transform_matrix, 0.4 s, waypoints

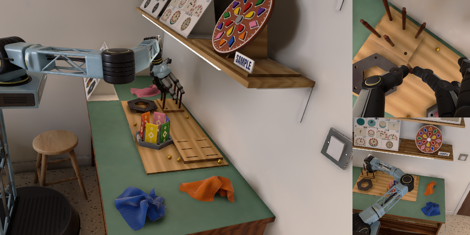R 784 164 157, 34 11 -93, 53 -84 10, 7, tips 0 -17 175, 30 106 170, 0 13 178, -30 106 171. Base. Camera 356 -1284 748, 30 84 -45, 95 -28 12
matrix: 0.777 0.531 0.338 0.784 0.529 -0.842 0.108 0.164 0.342 0.095 -0.935 0.157; gripper: 0.007; thumb: 0.000 -0.017 0.175; index: 0.030 0.106 0.170; middle: 0.000 0.013 0.178; ring: -0.030 0.106 0.171
base: 0.000 0.000 0.000

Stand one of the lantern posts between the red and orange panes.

matrix: 0.716 0.622 0.317 0.711 0.609 -0.779 0.152 0.089 0.341 0.085 -0.936 0.166; gripper: 0.000; thumb: 0.000 -0.006 0.170; index: 0.030 0.097 0.176; middle: 0.000 -0.005 0.170; ring: -0.030 0.099 0.175
